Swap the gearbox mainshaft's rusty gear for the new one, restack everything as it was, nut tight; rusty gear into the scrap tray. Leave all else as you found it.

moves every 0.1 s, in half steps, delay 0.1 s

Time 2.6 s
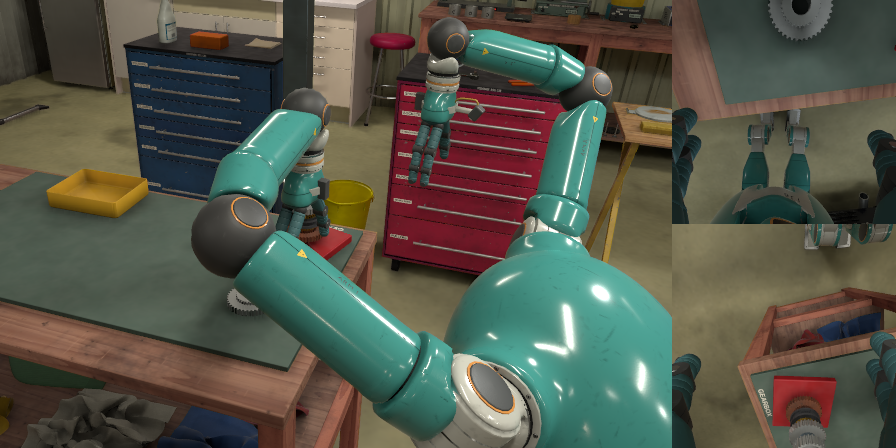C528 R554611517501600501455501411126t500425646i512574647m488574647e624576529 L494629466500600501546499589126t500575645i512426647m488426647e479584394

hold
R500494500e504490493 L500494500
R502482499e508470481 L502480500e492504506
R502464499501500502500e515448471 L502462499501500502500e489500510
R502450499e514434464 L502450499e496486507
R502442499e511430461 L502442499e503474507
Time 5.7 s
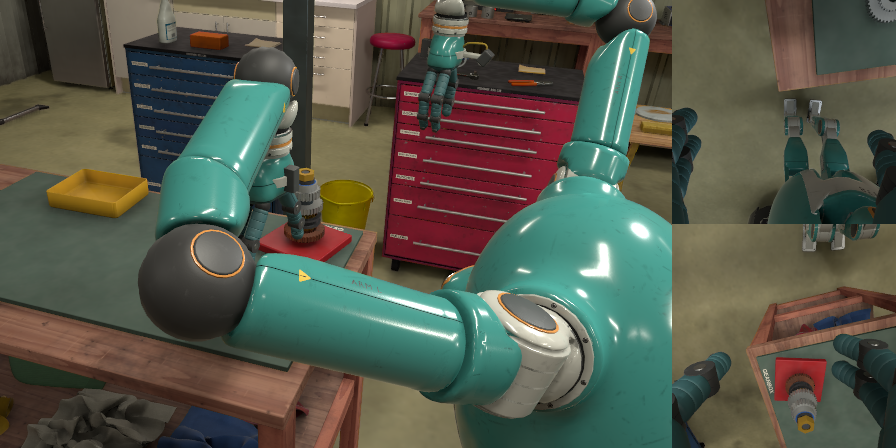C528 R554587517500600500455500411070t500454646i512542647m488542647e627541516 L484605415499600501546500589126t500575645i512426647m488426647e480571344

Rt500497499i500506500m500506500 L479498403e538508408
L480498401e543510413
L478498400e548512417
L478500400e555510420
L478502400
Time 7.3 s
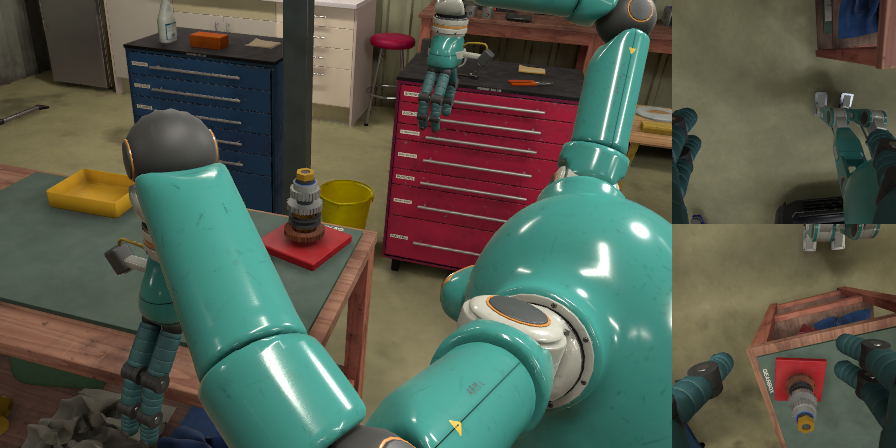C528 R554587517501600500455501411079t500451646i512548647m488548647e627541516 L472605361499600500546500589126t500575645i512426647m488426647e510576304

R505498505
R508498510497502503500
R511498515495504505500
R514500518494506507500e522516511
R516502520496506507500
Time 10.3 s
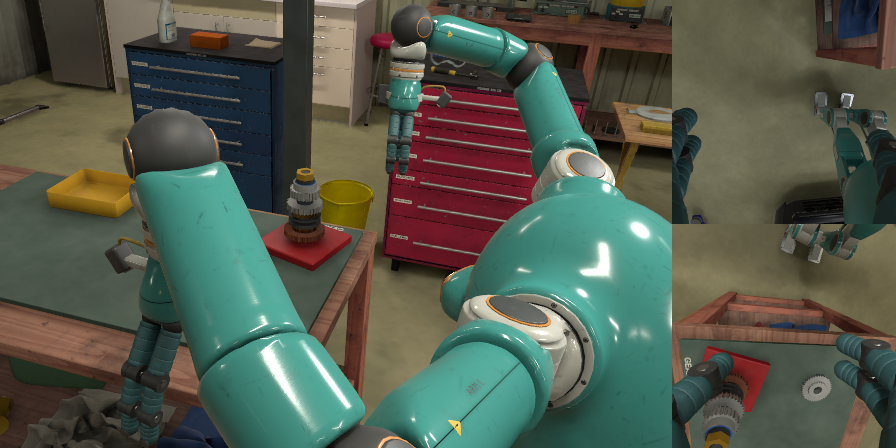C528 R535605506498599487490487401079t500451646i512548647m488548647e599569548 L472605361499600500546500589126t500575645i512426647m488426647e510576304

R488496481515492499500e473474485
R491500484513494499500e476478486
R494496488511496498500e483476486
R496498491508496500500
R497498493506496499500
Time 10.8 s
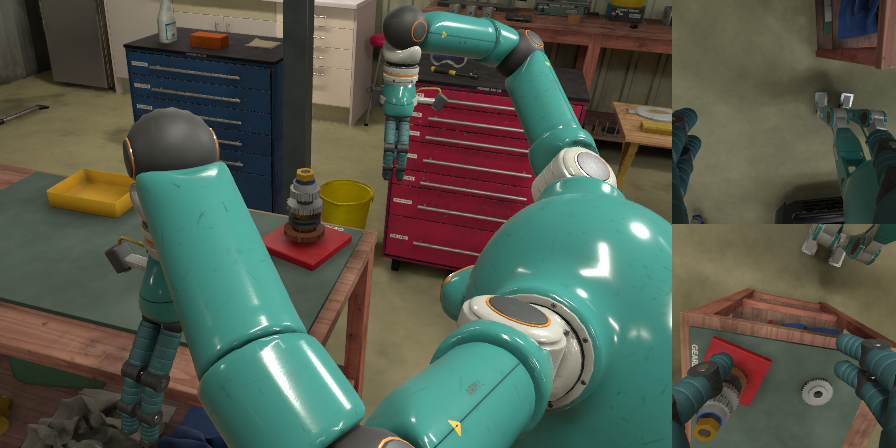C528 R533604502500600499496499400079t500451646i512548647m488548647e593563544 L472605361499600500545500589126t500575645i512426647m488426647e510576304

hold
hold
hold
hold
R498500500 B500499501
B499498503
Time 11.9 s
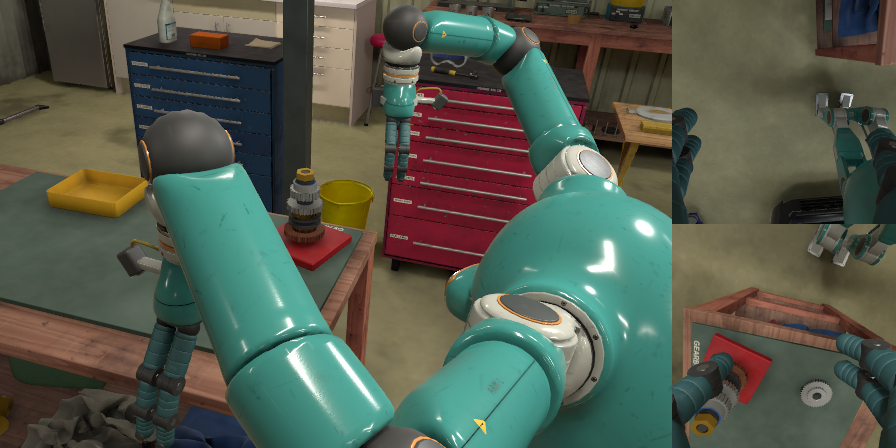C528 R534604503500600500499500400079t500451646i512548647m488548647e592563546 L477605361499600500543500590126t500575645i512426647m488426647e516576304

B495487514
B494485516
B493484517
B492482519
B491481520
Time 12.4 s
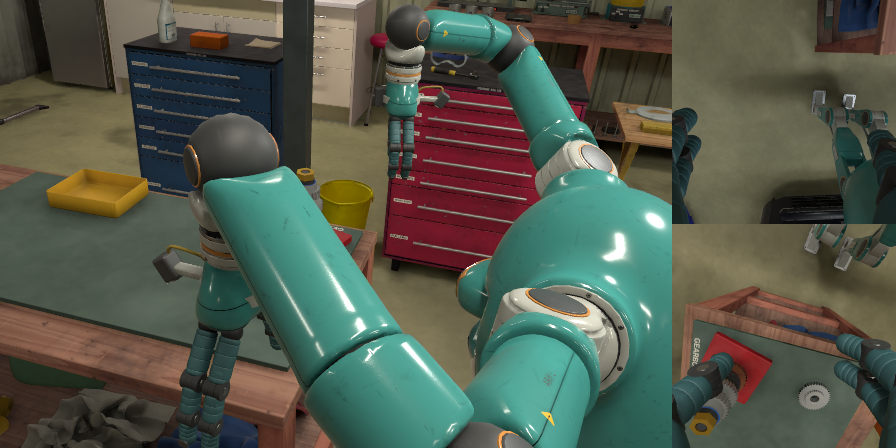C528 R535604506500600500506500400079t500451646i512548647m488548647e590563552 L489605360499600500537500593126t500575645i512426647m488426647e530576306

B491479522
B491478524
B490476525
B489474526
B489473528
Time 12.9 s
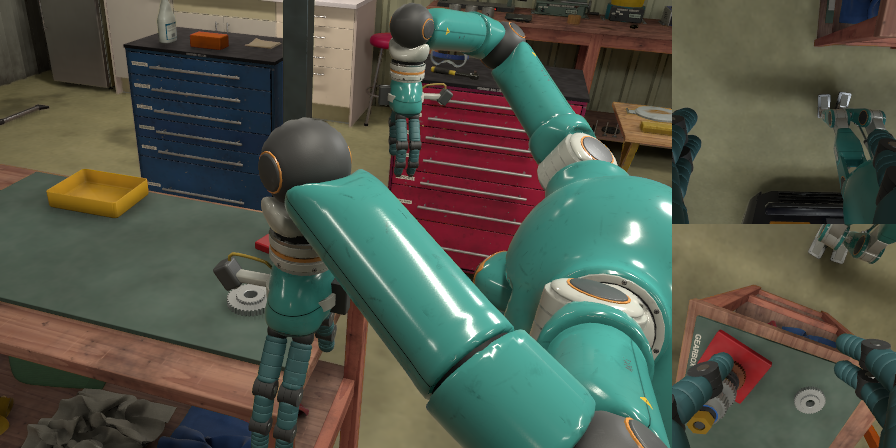C528 R538604509500600500515500401079t500451646i512548647m488548647e588563560 L505605360499600500528500596126t500575645i512426647m488426647e551576310

B488472530
B488471531
B488470532
B487469533
B486467535
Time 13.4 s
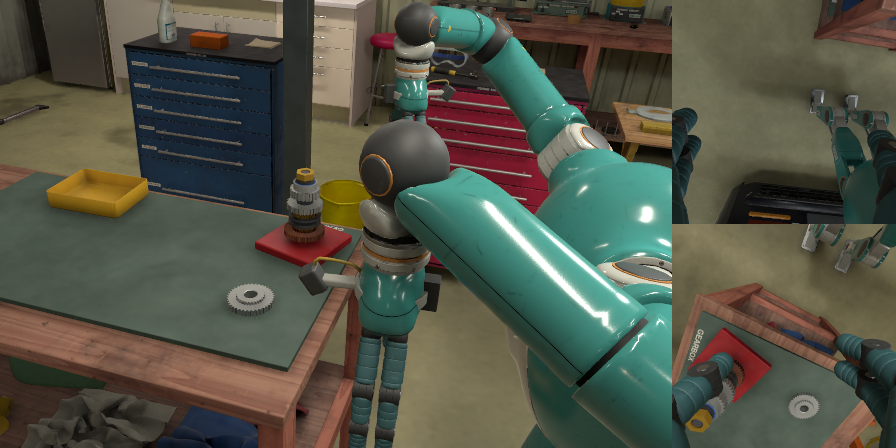C528 R539604513500600500526500403079t500451646i512548647m488548647e584563570 L523605361499600500517500599126t500575645i512426647m488426647e577576317

B486466536
B486465536
B485464537
B485463539
B485462540
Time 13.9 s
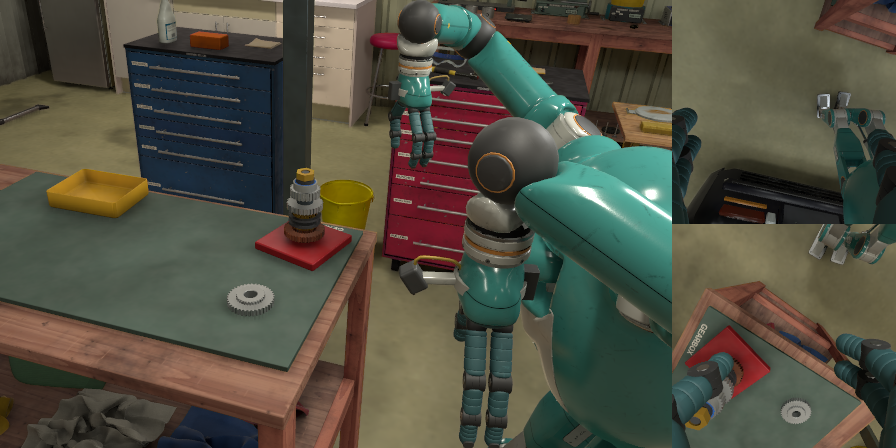C528 R541604519501600500540500408079t500451646i512548647m488548647e577563582 L547605366499600500503500600126t500575645i512426647m488426647e606576331

B484462539
B484462540
B484461542
B484460542
B484459542
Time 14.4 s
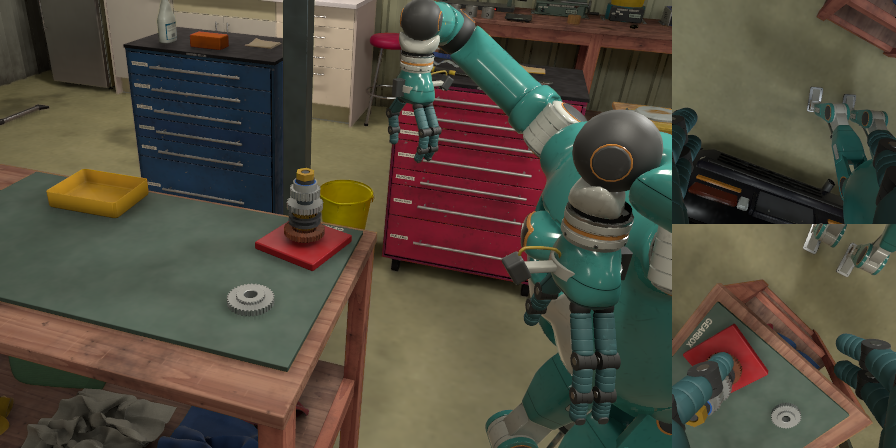C528 R542604526500600500553500415079t500451646i512548647m488548647e568563594 L572605376499600500487500599126t500575645i512426647m488426647e636576350

B484459542
B483459543
B483459544
B483459543
B483459543
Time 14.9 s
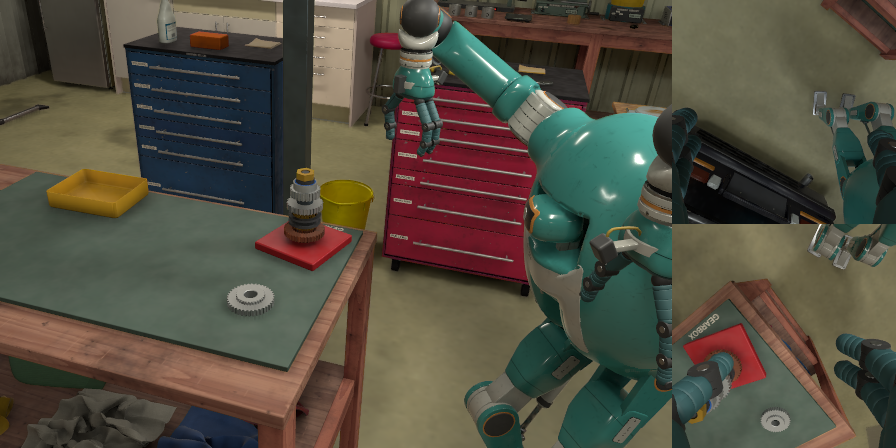C528 R543604533500600500566500425079t500451646i512548647m488548647e556563604 L597605390499600500471500596126t500575645i512426647m488426647e664576375

B483459543
B484459543
B484458544
B484459543
B483460542
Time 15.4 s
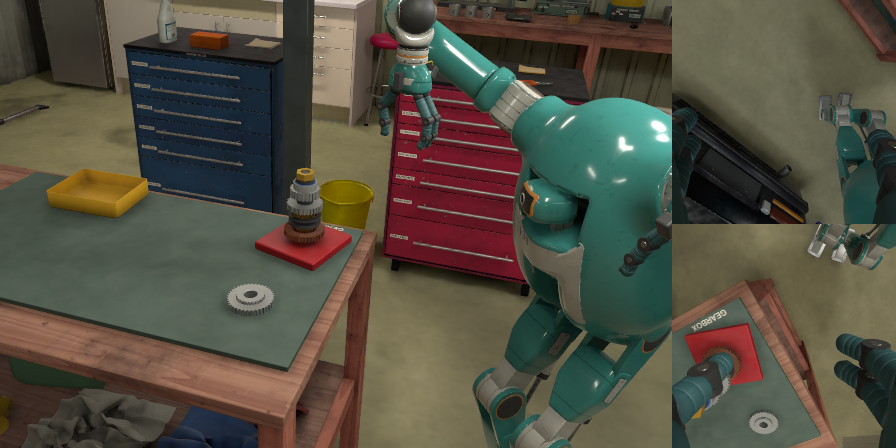C528 R541604540500600500578500437079t500451646i512548647m488548647e543563612 L618605408499600500456500590126t500575645i512426647m488426647e687576404

B483460541
B484460542
B485461541
B485462540
B485463539
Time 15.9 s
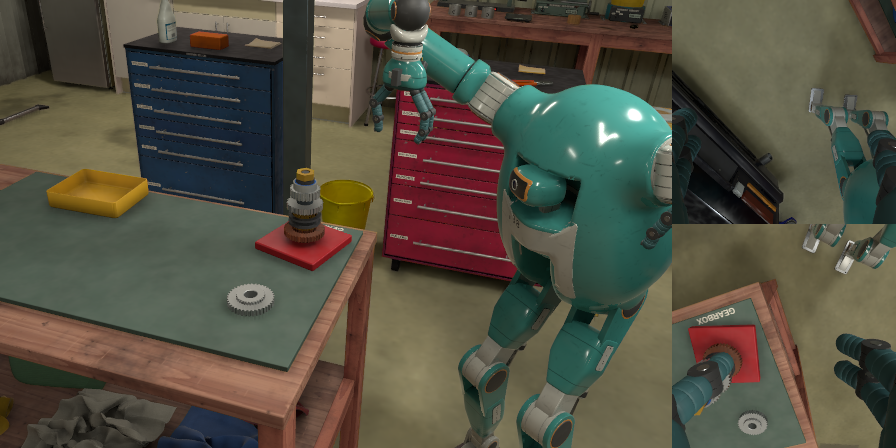C528 R538604547500600500588500452079t500451646i512548647m488548647e529563618 L637605430499600499441500581126t500575645i512426647m488426647e704576435

B485463539
B485464538
B485465536
B486466535
B486467535
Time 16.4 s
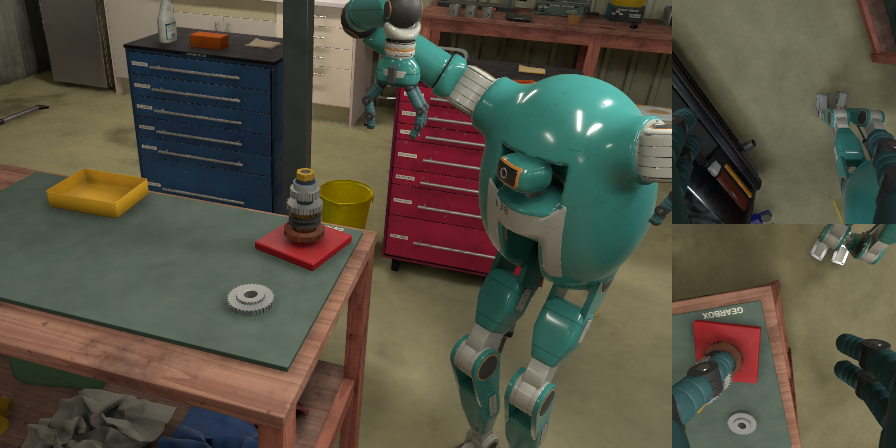C528 R536604553500600500593500464079t500451646i512548647m488548647e516563622 L650605451499600499430500572126t500575645i512426647m488426647e715576465

B487468534
B487469532
B488471531
B488472530
B489473529
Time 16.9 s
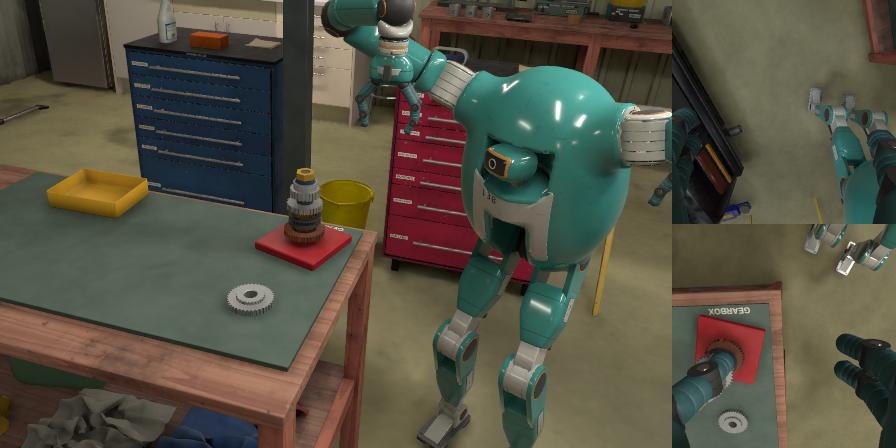C528 R533604557500600500597500475079t500451646i512548647m488548647e505563623 L658605468500600499423500563126t500575645i512426647m488426647e722576493

B489475526
B490476525
B491477524
B491479522
B491481521
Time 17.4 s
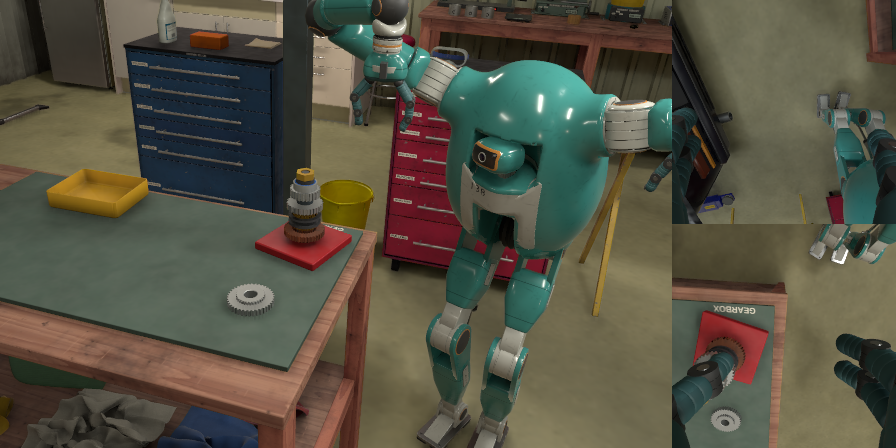C528 R530604560500600500599500484079t500451646i512548647m488548647e496563623 L662605483500600499417500556126t500575645i512426647m488426647e724576514

B492482519
B493484517
B494485515
B495487514
B495489512
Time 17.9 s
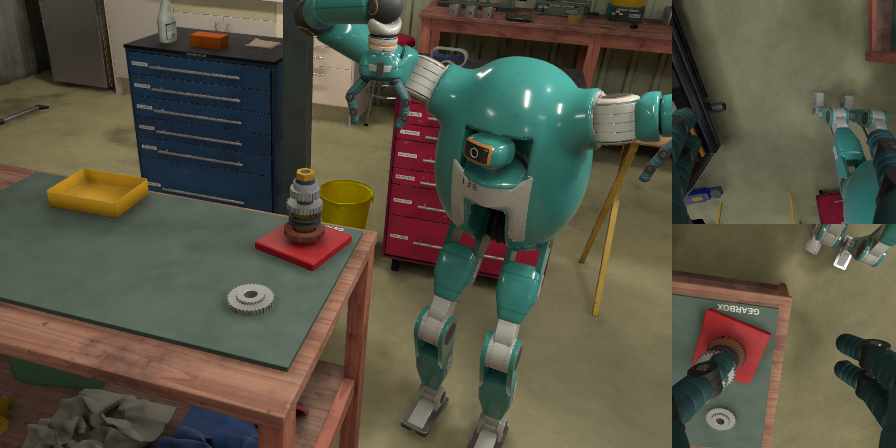C528 R528604562500600500600500491079t500451646i512548647m488548647e490563623 L665605494500600499413500550126t500575645i512426647m488426647e725576528

B496491510
B496492508
B497494507
B498495505
hold
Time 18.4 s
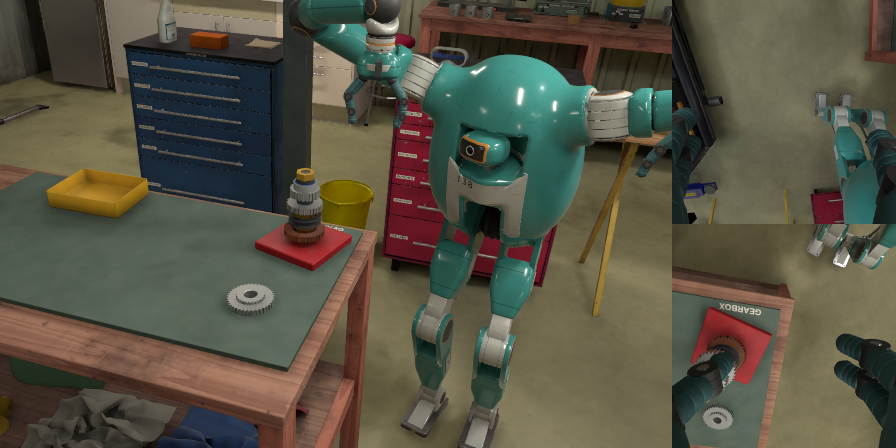C528 R527604563500600500600500494079t500451646i512548647m488548647e487563623 L666605499500600499412500548126t500575645i512426647m488426647e725576535

B500499501
B499498502
B498494505
B498490508
B497487512
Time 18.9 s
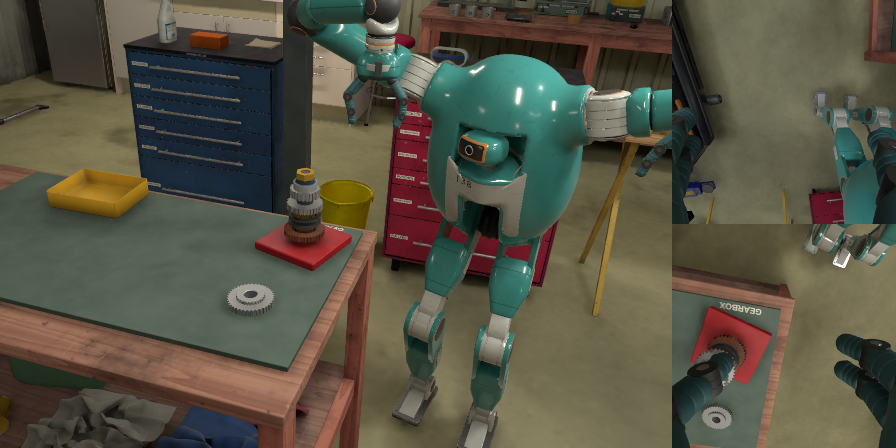C528 R526604563500600500600500495079t500451646i512548647m488548647e485563623 L667605501500600499411500546126t500575645i512426647m488426647e724576538

B496483515
B496480517
B495476520
B495473523
B494471525
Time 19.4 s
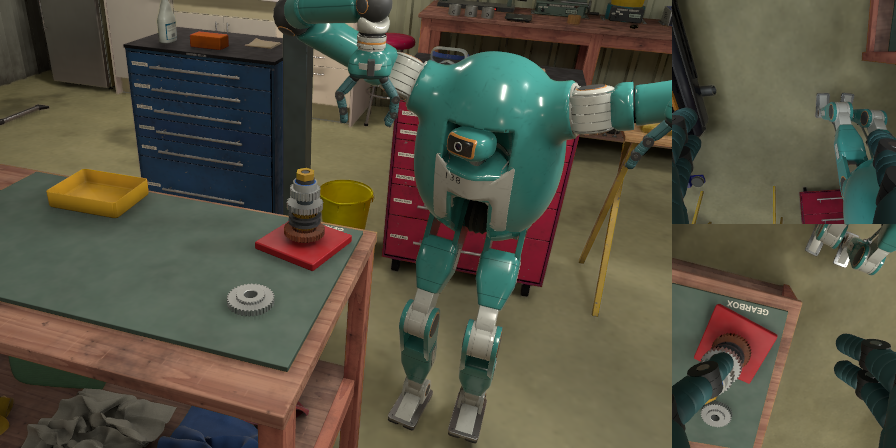C528 R520604564500600500600500503079t500451646i512548647m488548647e476563621 L665605514500600499408500539126t500575645i512426647m488426647e720576554

B493469527
B493467528
B493464530
B493463532
B493462533
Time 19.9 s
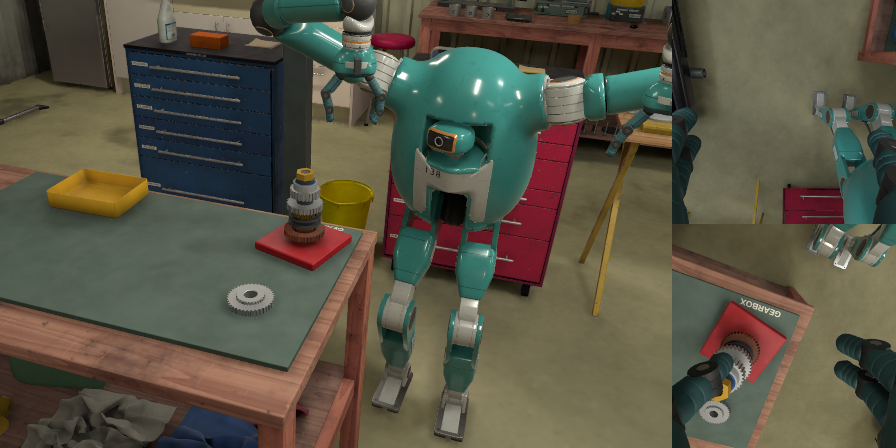C528 R513604566500600500599500513079t500451646i512548647m488548647e462563617 L662605530500600499405500530126t500575645i512426647m488426647e712576577

B492462533
B492462533
B492462533
B493462532
B493463531
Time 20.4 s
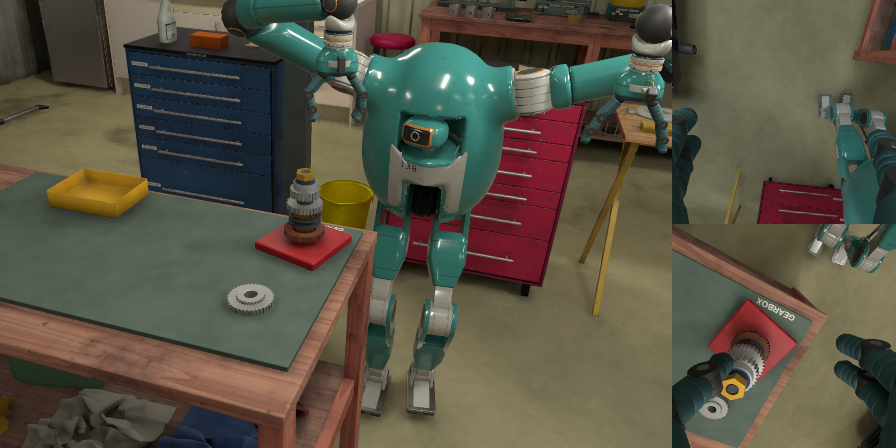C528 R502604566500600500596500527079t500451646i512548647m488548647e447563611 L655605552500600499401500516126t500575645i512426647m488426647e700576603

B493464531
B493465530
B493468528
B494471525
B495473523
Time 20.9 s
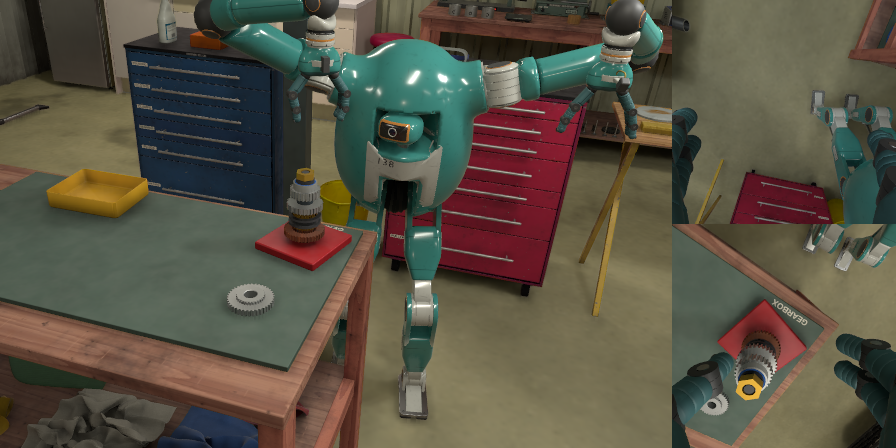C528 R495604566500600500593500536079t500451646i512548647m488548647e434563604 L648605566500600499400500507126t500575645i512426647m488426647e686576624

B495475521
B495478519
B496482516
B497486513
B498489509
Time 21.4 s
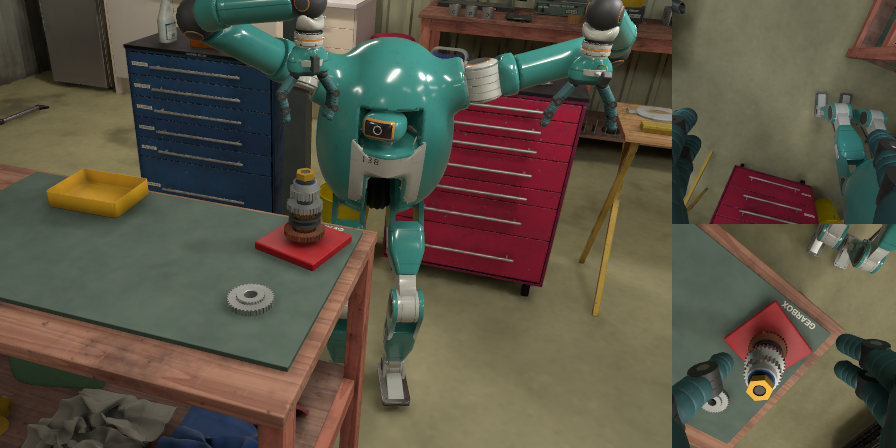C528 R490604565500600500590500543079t500451646i512548647m488548647e426563599 L643605576500600499400500499126t500575645i512426647m488426647e677576635

B498493506
hold
B505498500
B517494500
L499502494502500500500 B526491500
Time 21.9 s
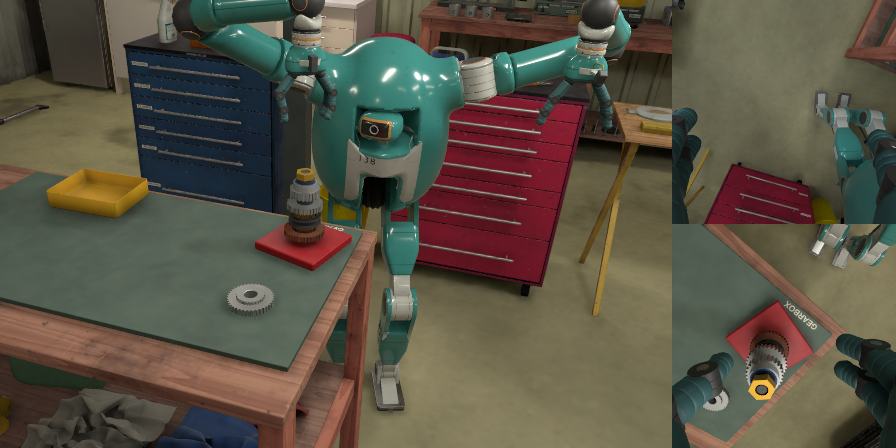C528 R489604563500600500590500543079t500451646i512548647m488548647e424563595 L642605575500600499400500499126t500575645i512426647m488426647e674576634

B526491500
B515495499
hold
hold
hold
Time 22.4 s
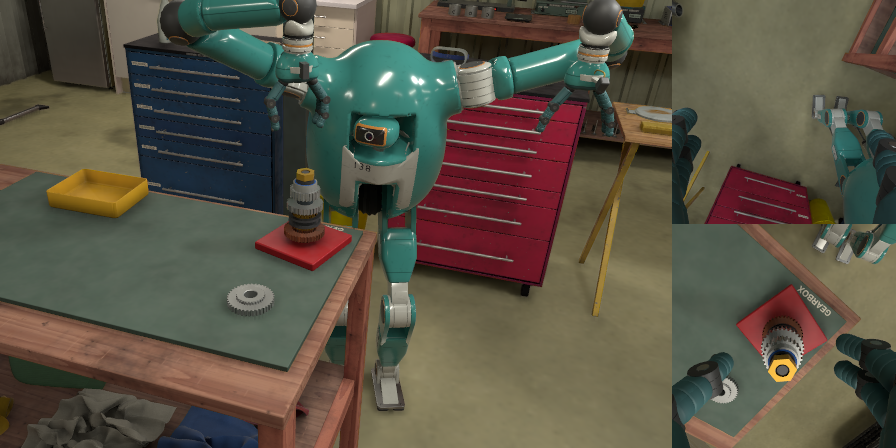C528 R486604556500600500590500543079t500451646i512548647m488548647e422563588 L639605568500600500400500499126t500575645i512426647m488426647e672576627

hold
hold
hold
hold
hold
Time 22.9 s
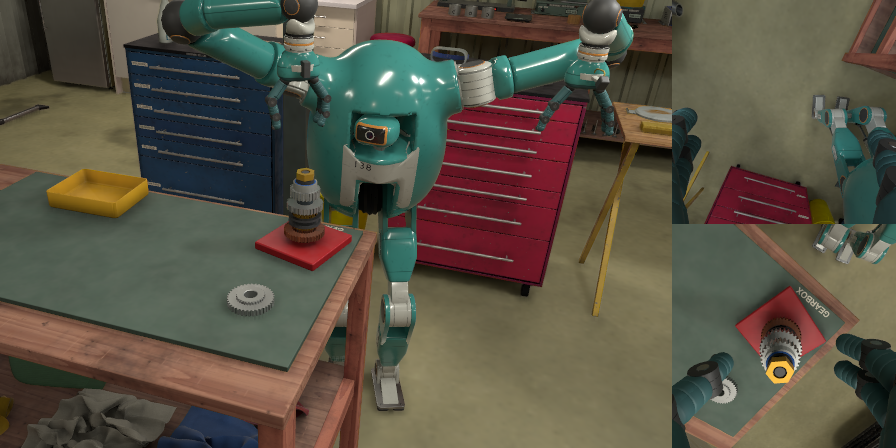C528 R486604555500600500590500543079t500451646i512548647m488548647e422563588 L639605567500600500400500499126t500575645i512426647m488426647e672576627

hold
R504506484500506500500t500503500i500498500m500498500
R509510469500514500500t500512500i500489500m500489500
R515520452500526500500t500512500i500488500m500488500
R518532439500534500500t500510500i500488500m500488500
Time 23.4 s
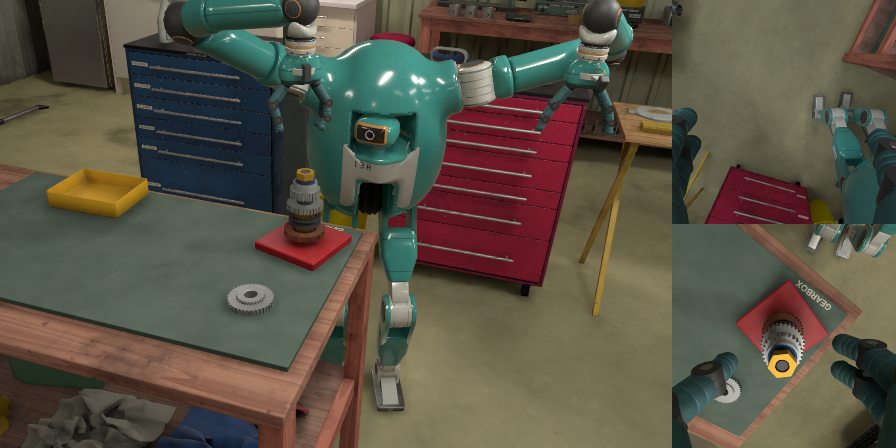C528 R488607547500600501595500530059t500462646i512538647m488538647e425563585 L639605567500600500400500499126t500575645i512426647m488426647e672576627

R516544442500538500500t500503500i500497500m500497500
R512554456500538500500t500516497i500488498m500488498
R508560475498534500500t500503500i500498500m500498500
R503562488498530500500t500516497i500487498m500487498
R500548498498522500500t500496501i500501501m500501501
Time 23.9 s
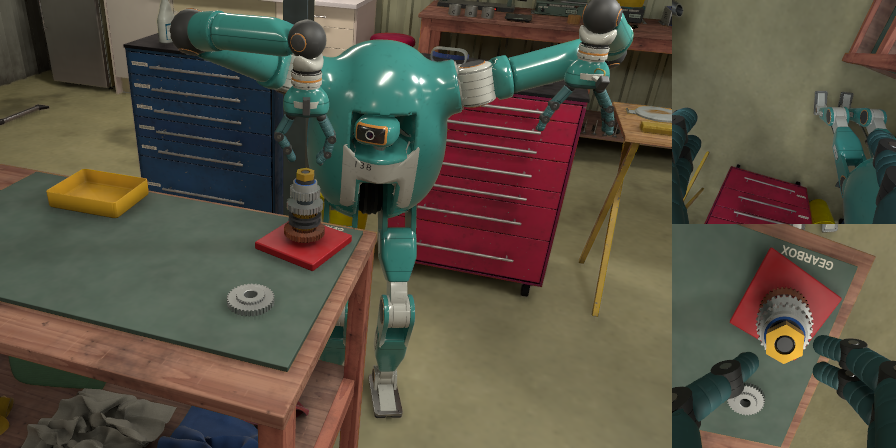C528 R491623539500600500600500498035t500475644i512527646m488527646e428567578 L639605567500600500400500499126t500575645i512426647m488426647e672576627

R500534500500514500500
R500516500500506500500
hold
R500500500
hold
Rt500504500i500495500m500495500
R500500502t500512500i500488500m500488500
